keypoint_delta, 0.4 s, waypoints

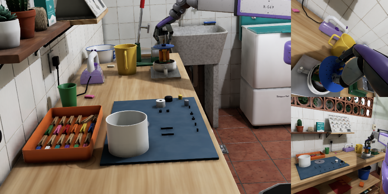R 74 339 1893, -1 100 0, -98 -1 19, 33, tips 15 23 122, 24 71 123, 6 72 123, -9 32 78, -18 32 70. Base. Camera 513, -2 32 95, 100 6 0

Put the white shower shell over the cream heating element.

R485489412507500504497501494t500500500i500500500m500499500r500500499l500500500
